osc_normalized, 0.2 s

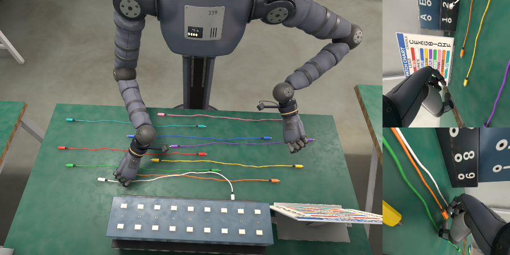R 483 -303 802, -5 -60 -79, 100 -2 -4, 11, tips 18 29 107, 18 66 108, 6 43 74, -10 40 66, -22 39 60. L 384 388 910, 19 67 -72, -96 28 0, 9, tips 18 -30 106, 18 -65 108, 6 -43 74, -10 -40 66, -22 -39 60. Base. Camera 791 -37 1760, -49 1 -87, -2 100 2

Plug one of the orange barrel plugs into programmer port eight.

[0.001, 0.075, 0.005, -0.120, 0.007, 0.004, 0.76, 0.000, 0.000, 0.000, 0.000, 0.000, 0.000, 0.000, 0.000, 0.000, 0.000, 0.000, 0.000, 0.000, 0.000, 0.000, 0.000, 0.000, 0.000, 0.000, 0.000, 0.000, 0.79, 0.000, 0.000, 0.000, 0.000, 0.000, 0.000, 0.000, 0.000, 0.000, 0.000, 0.000, 0.000, 0.000, 0.000, 0.000, 0.000, 0.000, 0.000]
